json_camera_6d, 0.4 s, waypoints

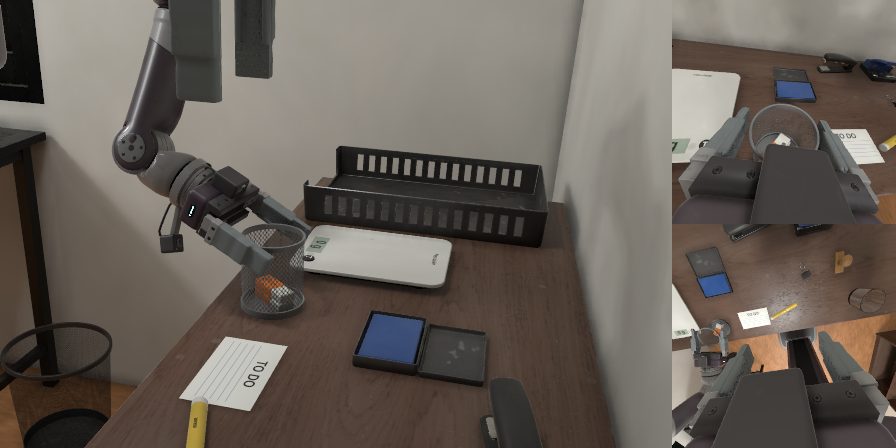R -76 -109 496, -4 93 36, -23 34 -91, 94. L -68 28 869, 82 55 -18, -40 32 -86, 94. Camera 428, 4 -93 -36
{"right": {"position": [-0.076, -0.109, 0.496], "rotation": [0.972, 0.120, -0.201, -0.231, 0.342, -0.911], "gripper": 0.094}, "left": {"position": [-0.068, 0.028, 0.869], "rotation": [0.417, -0.769, -0.484, -0.402, 0.322, -0.857], "gripper": 0.094}}

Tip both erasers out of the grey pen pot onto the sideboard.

{"right": {"position": [-0.076, -0.109, 0.496], "rotation": [0.972, 0.119, -0.202, -0.231, 0.343, -0.910], "gripper": 0.094}, "left": {"position": [-0.069, 0.048, 0.876], "rotation": [0.414, -0.774, -0.480, -0.394, 0.323, -0.861], "gripper": 0.094}}
